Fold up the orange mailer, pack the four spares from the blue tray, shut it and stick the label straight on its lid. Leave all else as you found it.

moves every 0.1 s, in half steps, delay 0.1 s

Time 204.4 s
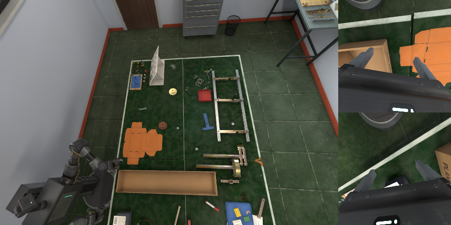C568 R314867157500600500534500594110e270764120 L337862255500600500534500594110e294764291

hold
R500496500 L500496500
R500488500e500488500 L500488500e500488500
R500476500e500476500 L500476500e500476500
R500466500e502464500 L498466500e502464500
R498458500e500458500 L498456500e500458500
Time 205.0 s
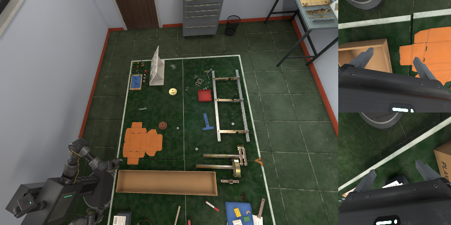C568 R314864157500600500534500594110e270760120 L338859255500600500534500594110e293759291

R498448500e496452498 L500446500e496452500
R498448500e496452498 L500448500e496454498
R500450500e496454500 L500450498e498454498
R500456500e500458500 L500458498e500458500
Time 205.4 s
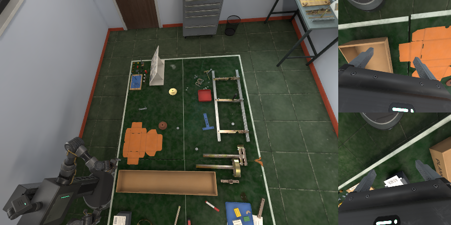C568 R314853157500600500534500594110e270750120 L337848255500600500534500594110e293749291

R502458498e500458500 L500458500e500458500
R500458500e500458500 L500458500e500458500
R500458500e500458500 L500458500e500458500
R498460500e502460500 L498460500e502460500
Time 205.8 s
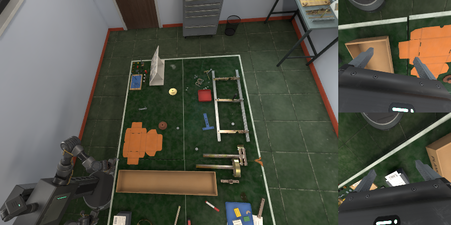C568 R314844157500600500534500594110e270741120 L338839255500600500534500594110e293741291

R500460498e500458500 L498460500e500458500
R500458500e500458500 L500458500e500458500
R500456500e500456500 L500456500e500456500
R500456500e500456500 L500456500e500456500
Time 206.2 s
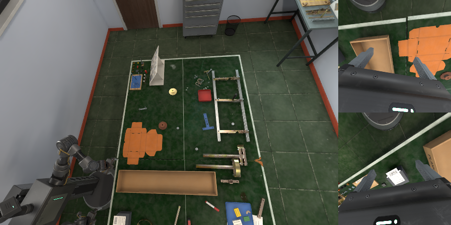C568 R314835157500600500534500594110e270732120 L337829255500600500534500594110e293732291

R500456500e500456500 L500456500e500456500
R500456500e500456500 L500456500e500456500
R500458500e500456500 L500456498e500458500
R500460500e500458500 L500460500e502458500
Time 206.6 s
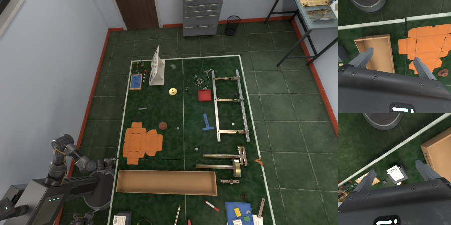C568 R314826157500600500534500594110e270723120 L337820255500600500534500594110e293723291

R498462500e502460500 L498462500e502460500
R498466498e504462500 L498466500e504462502
R500476498e506472500 L500476498e506472502
R500488500 L500488500e504484500
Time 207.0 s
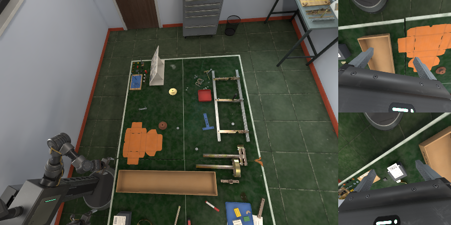C568 R314819157500600500534500594110e270715120 L337813255500600500534500594110e294715291

hold
hold
hold
hold
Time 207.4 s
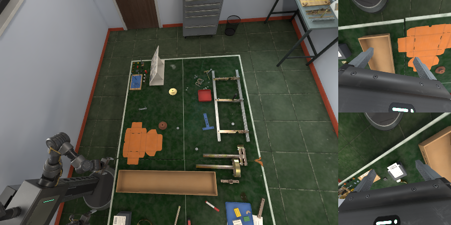C568 R314819157500600500534500594110e271715120 L337813255500600500534500594110e294715291

R520484493518522499500
R541468485536544499500
R553458472546554500500
R553458464546554502500
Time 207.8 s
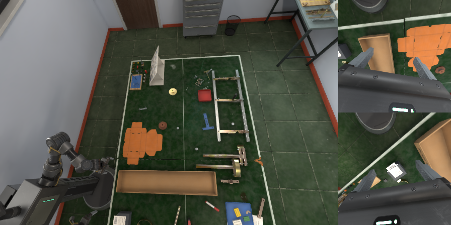C568 R320814156502599516552486584110e271718103 L337813256500600500534500594110e294715291

R551458460544554502500
R550456454544556504500
R548456446544554506500
R548458432544554508500 L500500500
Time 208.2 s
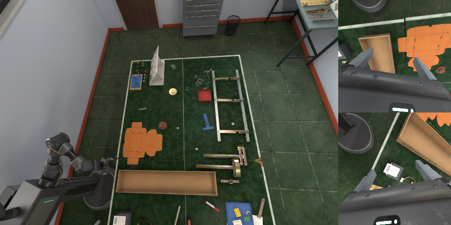C568 R332804145513587547582464545110e268726078 L337813255500600500534500594110e294715291

R545460422546554508500
R543460412546552508500
R537462405546552510500
R532466399546550510500
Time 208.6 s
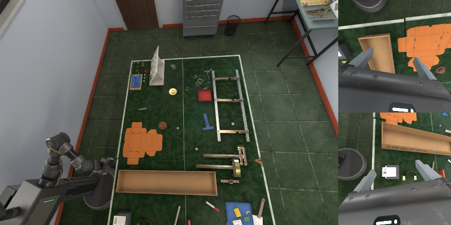C568 R340797130527573563593462504110e260738056 L338813255500600500534500594110e294715291

R526470389546550510500
R520474379546550512500
R512478376546546512500
R505482374546544510500e428560439
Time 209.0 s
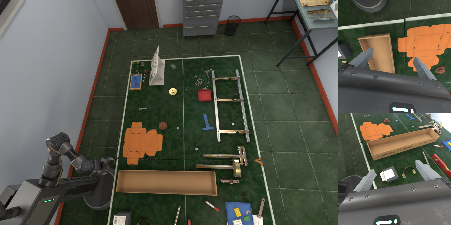C568 R345791107546553571589477460110e246752040 L337813255500600500534500594110e294715291

R497486372544542508500e422556445
R492490384540538509500
R493496426526522505500
R499498472510508502500
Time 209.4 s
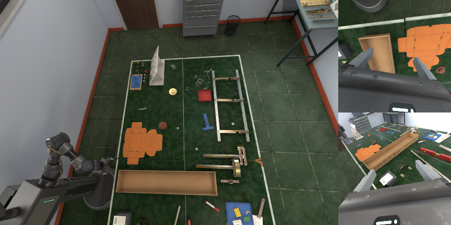C568 R344789081563535569574499433110e233762031 L337813255500600500534500594110e294715291

R502498500
hold
hold
hold
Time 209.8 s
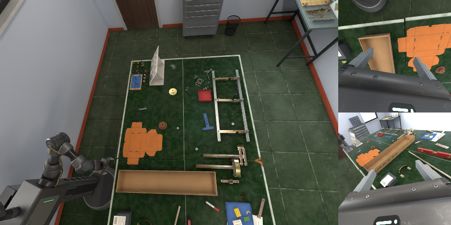C568 R344789080564534569573500432110e233763031 L338813255500600500534500594110e294715291

hold
hold
hold
hold
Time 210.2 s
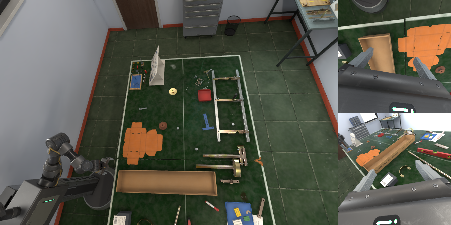C568 R344789080564534569573500432110e233763031 L337813255500600500534500594110e294715291

R498498502
hold
hold
L502498502500502498500
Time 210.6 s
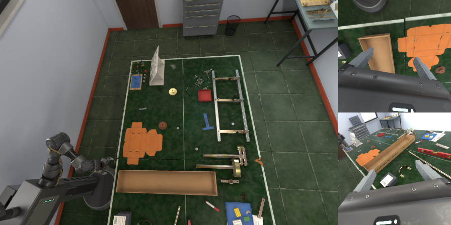C568 R344788080564534569573500432110e233762031 L337813255500600500534500594110e294715291

L504498506498504496500
L506496512496508494500
L511494518494512492500
L513494522494516490500
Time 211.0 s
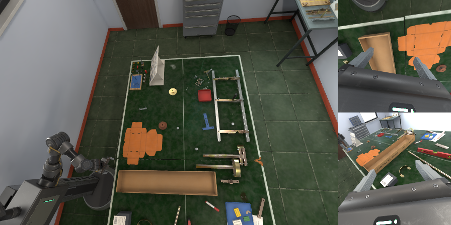C568 R344788080564534569573500432110e233762031 L339813256503600498538501593110e291716294

R500500500 L517494523492520488500
L519494525491524484500
L521496529491528482500
L521496531491530480500
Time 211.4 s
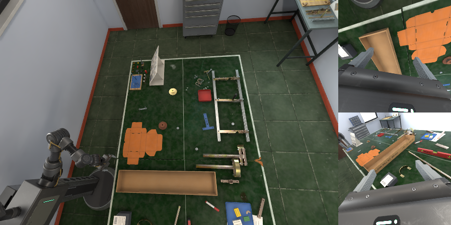C568 R344789080564534569573500432110e233762031 L342811261512599491552502586110e285720303

L523498531491534476500
L523502529493536474500
L525506527495540472500
L527510523497542468500
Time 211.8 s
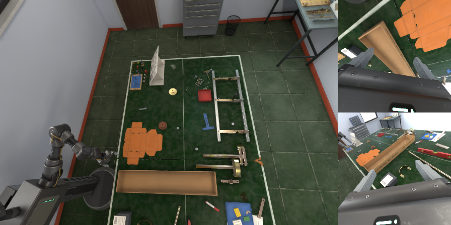C568 R344788080564534569573500432110e233762031 L347812268524595481571496570110e278730315

L531514515499546466500e474574551
L532516507501548464500e482582547
L536520499505550462500e488590542
L538522487506550458500e495592532
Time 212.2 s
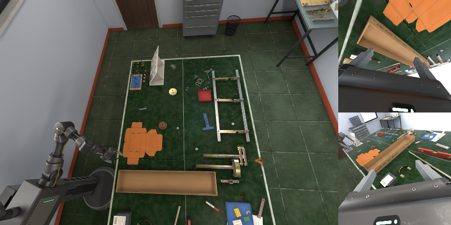C568 R344788080564534569573500432110e233762031 L354815270540586468588473539110e274746325

L539522475510552458500e505594524
L543518462512554456500e515594515
L546516450516554453500e526590505
L550512436518554449500e538588495
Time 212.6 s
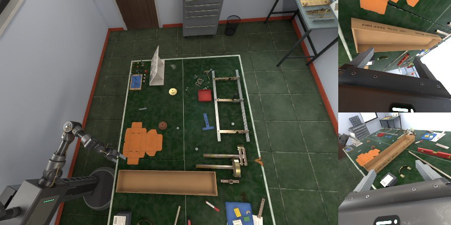C568 R344788080564534569573500432110e233762031 L362819265550576458585448507110e276766328

L549508424522554449500e542588487
L547498412524554447500e553578478
L545490404526552447500e557562470
L544482396528552445500e565552460
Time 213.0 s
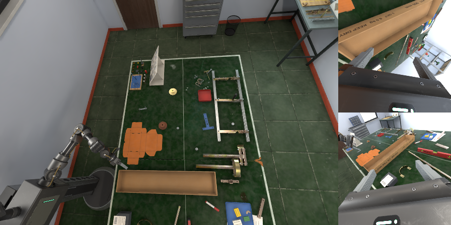C568 R344788080564534569573500432110e233762031 L372820248557564448556423468110e287782324

L540476392530550443500e566544454
L534468391532548443500e566536450
L530460391532544443500e566524446
L524456391534542445500e566512444
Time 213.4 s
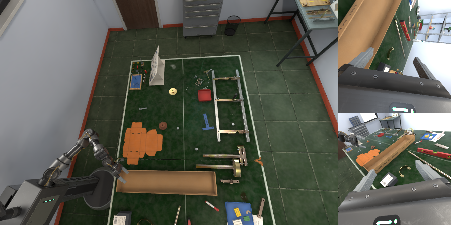C568 R344788080564534569573500432110e233763031 L380815226560552440507422438110e301790313

L518454393532540445500e562502442
L512450397532536447500e556494446
L509450404530532449500e552490444
L503450412530530451500e548486444
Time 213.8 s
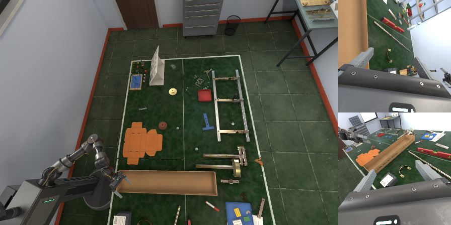C568 R344788080564534569573500432110e233762031 L384805204561544434461444427110e314789301

L499454420528528455500e540484453
L497456430527524459500e534480457
L496458438523520463500e530480457
L494464448519516467500e523480467
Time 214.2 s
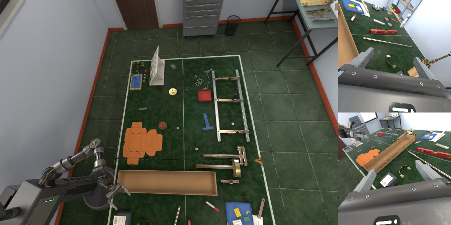C568 R344788080564534569573500432110e233762031 L384795188561538431434476428110e322785291

L496470458515512473500
L497476466513510480500
L495486476509508486500
L497490486506504490500
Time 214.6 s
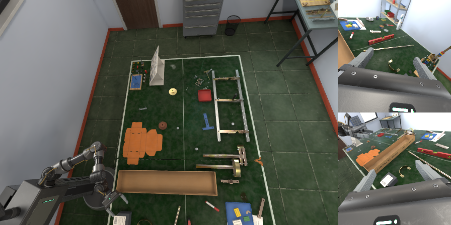C568 R344789080564534569573500432110e233762031 L383790179562535430426497433110e325782286

hold
hold
hold
B499500501
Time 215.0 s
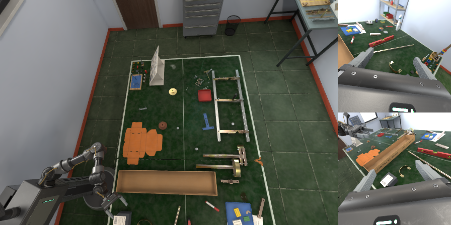C568 R344788080564534569573500432110e233762031 L383789178562534429425500434110e325782286

B497500507
B492500517
L498498502 B487500529
R498496506 L496496506 B482499539
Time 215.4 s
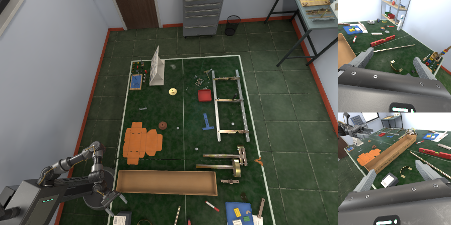C568 R346789086561534572576501435110e237762033 L381789186565534432428500431110e318782292

R498496508 L496496508 B478499548
B475499556
L498500502 B471498563
R498500500 B468498570
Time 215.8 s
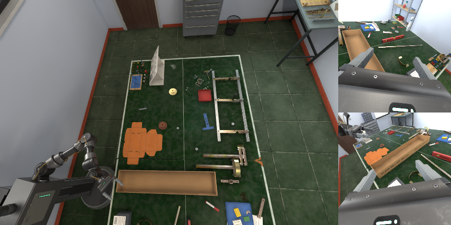C568 R350789118546534582587500450110e251762043 L366789222576534445442500419110e290782311

L496498502 B465498575
R496496504 B463497579
B462497583
B461497584
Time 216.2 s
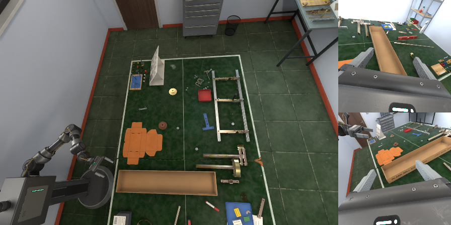C568 R346788158526534590596500472110e267762061 L338789263587534464462500407110e244782331

B462497582
B462497583
B463497579
R500500498 B465497575
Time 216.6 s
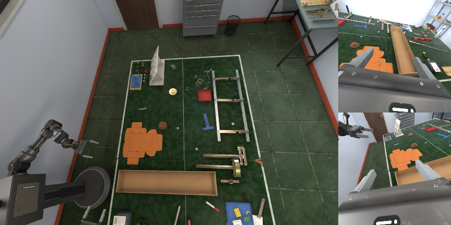C568 R335788192507534594600500492110e279762083 L305789292592534483482500402110e193782340

B467497571
B470498565
R502500498 B473498556
B477498548
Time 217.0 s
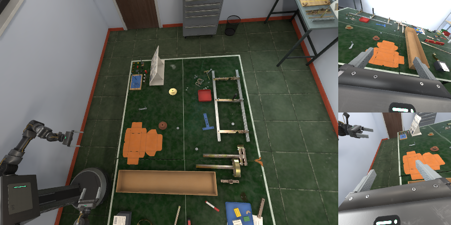C568 R317788223487534593599500514110e285762103 L266789315594534503503500400110e150782338

L504500498 B482499540
R504502498 B486499530
R504502498 L506502498 B491499521
R504502498 B495499512
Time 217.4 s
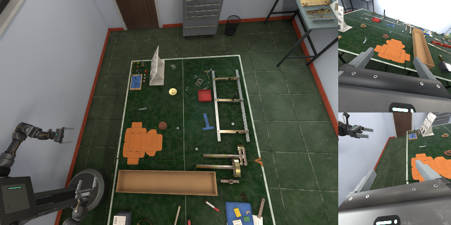C568 R309788233480534592598500521110e286762113 L251789320593534510511500401110e130782334

R504500496 L504500498 B501499505
L504500498 B508499506
B516499512
B523500521
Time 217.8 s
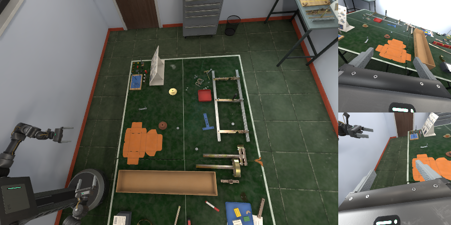C568 R311788234479534592598500522110e289762115 L252788322593534511512500401110e131782336

R502504508 L502504508 B531500528
B538501532
B544501535
R500502502 B550502541
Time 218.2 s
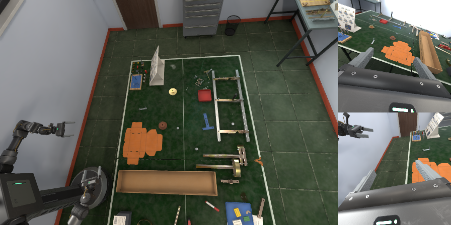C568 R319788260471534590595500531110e305762136 L253789342592534520521500402110e131782343

B556502544
L500502504 B561503547
B565503549
B568504551
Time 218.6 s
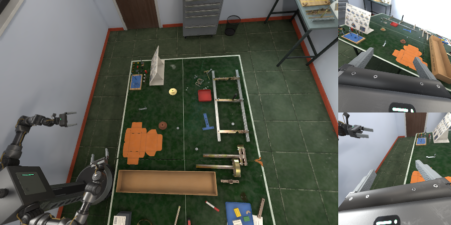C568 R326789293461534586591500541110e329762172 L251789367589534530532500405110e129782356

B571504552
R498498502 L498500500 B573504554
B576505554
B575505554
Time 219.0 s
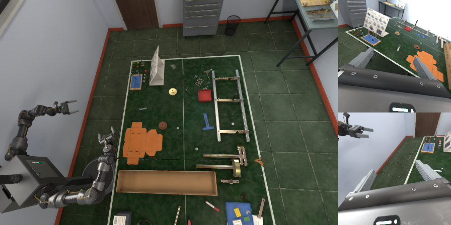C568 R330788339448534579584500555110e351762220 L244789401584534543546500411110e125782371

B576505552
B574504549
B573504549
R500498496 B570504548
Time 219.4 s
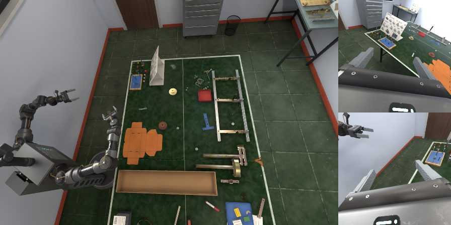C568 R325789392436534569573500568110e365762271 L231789438575534557560500420110e120782386

B566504546
B563503542
B558503539
R500498496 B553503535
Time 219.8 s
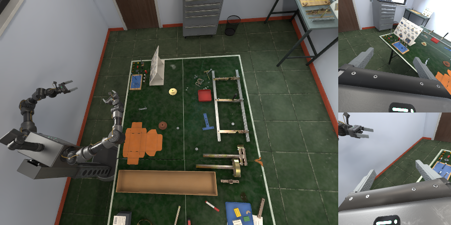C568 R318789425428534561565500576110e372762316 L218789460568534565569500427110e113782398

B547502532
L500498496 B541502526
B534502522
B527501518
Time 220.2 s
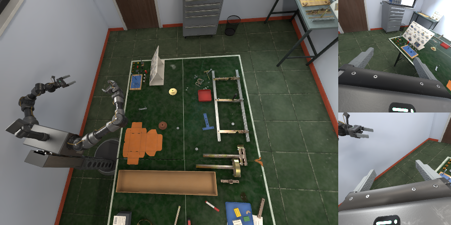C568 R308789453423534554557501582110e373762347 L206789478562534571576500435110e108782405

R502496494 L500496496 B519501511
B512501507
B505501503
L502496494 B501501497
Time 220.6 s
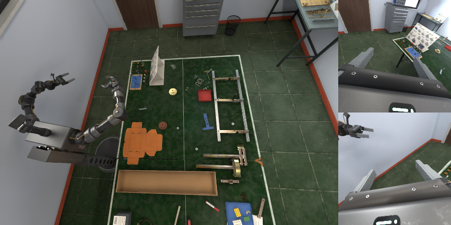C568 R308789458422534553556500583110e373762355 L205789482561534572576500435110e107782408

B500501490
B501501483
B502501474
L504502502 B503501465
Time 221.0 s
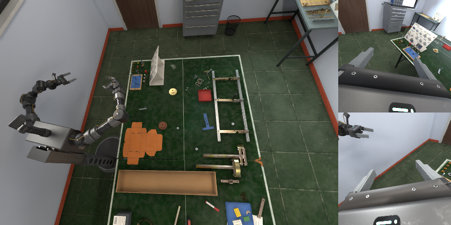C568 R315788454425534557560500580110e375762348 L213789483564534569573500432110e112782414

R504502500 B504501457
R504500498 L504498500500502500500 B505501450
B505501443
R502500498 L502500500 B505501436
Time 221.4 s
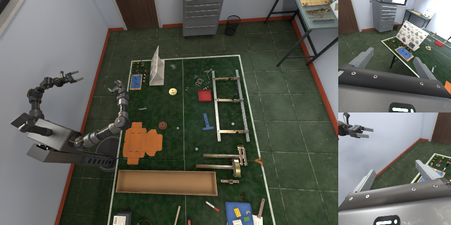C568 R335788442433534566571500571110e381762329 L239789484573534559563500422110e129782430

B506501431
B507501426
L502498498 B507501422
R502500498500502500500 B507501417
